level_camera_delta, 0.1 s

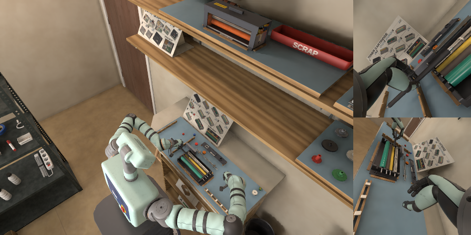R 262 1266 612, 0 100 0, -7 0 100, 22, tips 12 22 105, 18 57 105, 3 57 106. L -11 1337 915, 20 97 16, -75 26 -61, 7, tips 13 -28 104, 17 -47 105, 3 -48 105. Base. Camera 1418, -2 74 67, 100 3 0

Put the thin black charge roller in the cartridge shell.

R500500500500500500501t500500500i500500500m500500500 L518500450508500491493t502484494i500513495m500505498 B500500500
